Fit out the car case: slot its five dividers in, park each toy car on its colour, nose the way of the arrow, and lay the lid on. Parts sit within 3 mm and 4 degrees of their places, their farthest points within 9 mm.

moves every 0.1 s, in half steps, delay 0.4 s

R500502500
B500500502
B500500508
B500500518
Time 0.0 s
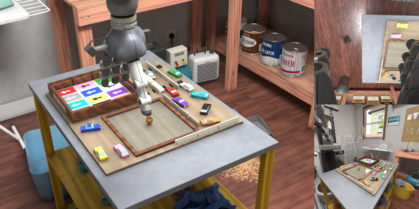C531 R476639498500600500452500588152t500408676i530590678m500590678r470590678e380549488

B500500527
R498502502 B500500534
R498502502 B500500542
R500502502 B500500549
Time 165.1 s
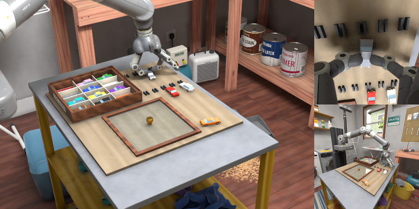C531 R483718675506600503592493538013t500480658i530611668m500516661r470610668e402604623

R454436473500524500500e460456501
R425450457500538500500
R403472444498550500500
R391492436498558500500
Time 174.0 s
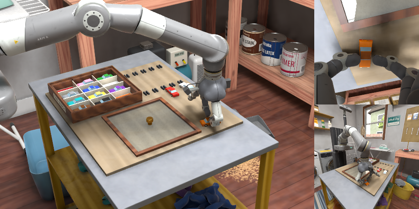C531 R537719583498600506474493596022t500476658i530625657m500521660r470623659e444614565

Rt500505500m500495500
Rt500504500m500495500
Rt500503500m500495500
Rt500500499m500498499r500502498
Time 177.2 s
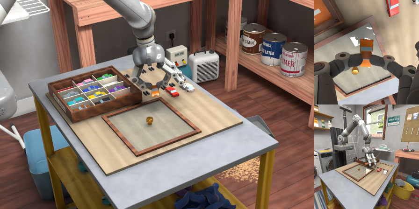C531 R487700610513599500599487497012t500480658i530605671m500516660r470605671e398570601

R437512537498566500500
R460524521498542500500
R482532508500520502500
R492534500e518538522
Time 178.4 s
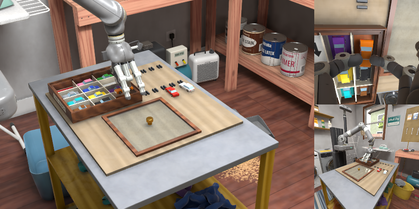C531 R459707626507599487548485413012t500480658i530605671m500516660r470605671e370582626

R500524498
R498520496
R498516496
R498508498500500500500
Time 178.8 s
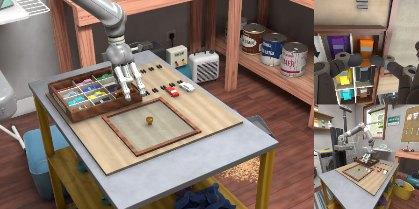C531 R459709626507599487548485414012t500480658i530605671m500516660r470605671e371584626

hold
hold
Rt500501500m500497499
Rt500501500m500499500
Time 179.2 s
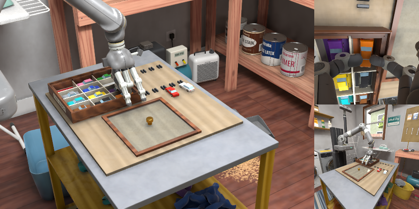C531 R459714626508599487548484414012t500480658i530605671m500516660r470605671e372586627

Rt500498500m500501500
Rt500497500m500503500
Rt500496500m500504500
hold
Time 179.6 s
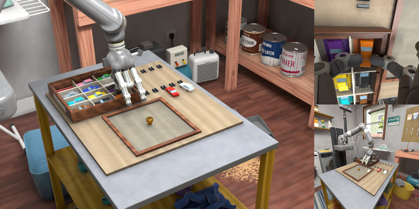C531 R459714626508599487549485414012t500480658i530605671m500516661r470605671e372586627

R498502500t500496501m500503500
Rm500503500
hold
Rt500497502
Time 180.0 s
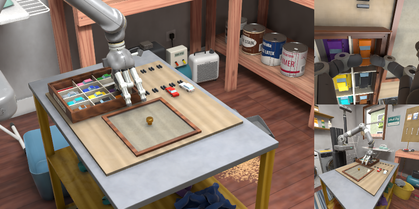C531 R459714626508599487548484414015t500479657i530605671m500517660r470605671e372586627

Rt500497502m500502501
hold
Rt500497502
hold
Rt500496502
Rm500501501
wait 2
R498488500t500495502m500502501
R498472500
R506464502500506500500t500500501i500506497m500501500r500506497
R522466506502516500500t500503499i500512492m500500499r500511493
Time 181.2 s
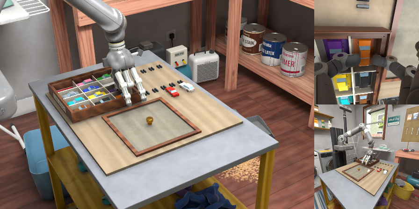C531 R459714626508599487548484414021t500476657i530605671m500520660r470605671e372586627

R558480517504538502500i500514490r500513491
R590494528508558504500t500503499i500512491r500513491
R611502534512574502500i500509493r500509493
R621502536514582500500r500506495
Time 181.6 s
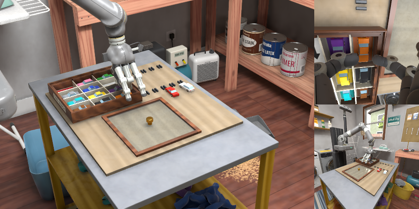C531 R460708626507599487545485412026t500473659i530608669m500522661r470608669e371584626

R619500538514582498500
R617502538514578496500r500502498
R605502534514572494500i500501499
R592500528512564492500
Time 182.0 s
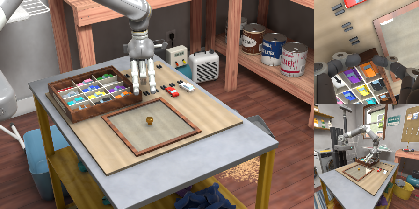C531 R481706633500600491501491400022t500476658i530623659m500521660r470622659e385594628

R580500525510556492500
R566510521508546492500
R548526515506534494500
R526534508504522496500
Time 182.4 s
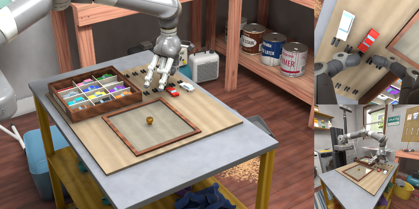C531 R506706641499600499446499416022t500476658i530624658m500521660r470624657e407612623

R508538502
R498530500
hold
hold
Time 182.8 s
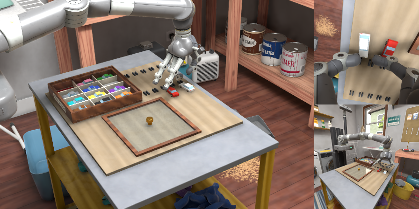C531 R519709646503600502422503437022t500476658i530624657m500521660r470624657e420625614

hold
hold
R496512496
R494522494500498498500
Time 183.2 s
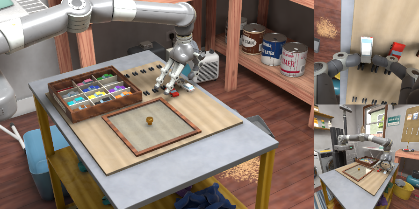C531 R520714646504600503421505439022t500476658i530624657m500521660r470624657e422629613

R494522494
R494514498502498500500
R496508496
hold
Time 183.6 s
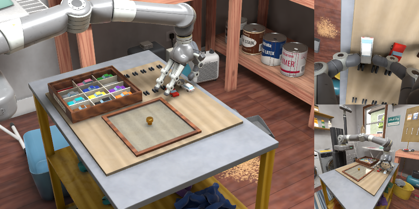C531 R520716646504600503421505438022t500476658i530624657m500521660r470624657e422629612

hold
hold
Rt500504500m500496500
Rt500505500m500495500
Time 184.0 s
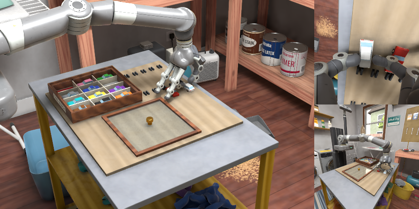C531 R520719646504600503422505437022t500476658i530624657m500521660r470624657e423631612

Rm500495500
Rt500504500m500495500
Rt500503500m500495500
Rt500499499m500498499r500500501
Rt500501498i500494505m500496497r500496504
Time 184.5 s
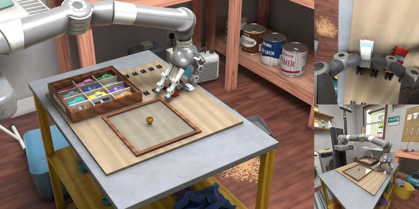C531 R520719646504600504422505437017t500479658i530624657m500519660r470624657e422630612

Ri500493506r500493506
Rt500503499i500493506m500495498r500493506
Ri500492506r500492506
Ri500492506r500492506
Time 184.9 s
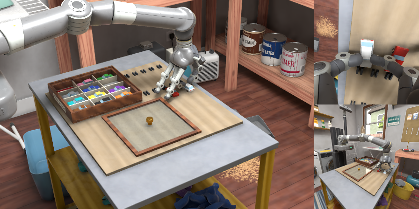C531 R520718646504600504422505438013t500480659i530624657m500517661r470625657e422630613

R494498496i500493505r500492505
R494482496i500494504r500493505
R494462498
R488438498500496498500t500503498i500497502r500495503
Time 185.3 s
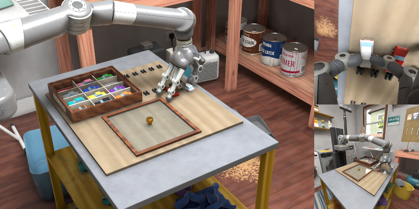C531 R520718646504600504422505437013t500480658i530617664m500516660r470617663e422630612

R476426500498488500500i500497502r500497501e492478504
R448434503496474502500
R422454505496458502500
R398474506494446504500
